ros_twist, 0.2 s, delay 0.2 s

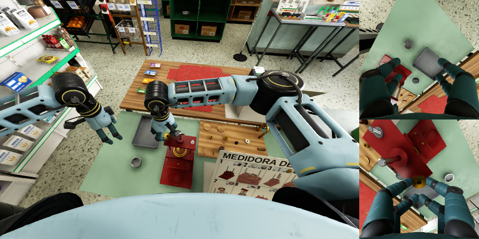R 361 58 264, 0 0 -100, -64 77 0, 20, tips 19 -18 130, 19 19 131, -19 5 126, -19 -7 127. L 359 270 295, 0 0 -100, 87 50 0, 72, tips 19 44 131, 19 -44 131, -19 -44 131, -19 44 131. Base. Camera 124 0 730, 55 -1 -84, -2 -100 0

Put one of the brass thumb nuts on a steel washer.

right_twist: {linear: {x: 0.001, y: -0.005, z: -0.024}, angular: {x: 0.00, y: 0.00, z: 0.00}}
right_gripper: {position: 0.006}
right_thumb: {thumb_x: 0.000, thumb_y: 0.000, thumb_z: 0.000}
right_index: {index_x: 0.000, index_y: 0.000, index_z: 0.000}
right_middle: {middle_x: 0.000, middle_y: 0.000, middle_z: 0.000}
right_ring: {ring_x: 0.000, ring_y: 0.000, ring_z: 0.000}
left_twist: {linear: {x: 0.000, y: 0.000, z: 0.000}, angular: {x: 0.00, y: 0.00, z: 0.00}}
left_gripper: {position: 0.072}
left_thumb: {thumb_x: 0.000, thumb_y: 0.000, thumb_z: 0.000}
left_index: {index_x: 0.000, index_y: 0.000, index_z: 0.000}
left_middle: {middle_x: 0.000, middle_y: 0.000, middle_z: 0.000}
left_ring: {ring_x: 0.000, ring_y: 0.000, ring_z: 0.000}
cmd_vel: {linear: {x: 0.000, y: 0.000}, angular: {z: 0.00}}
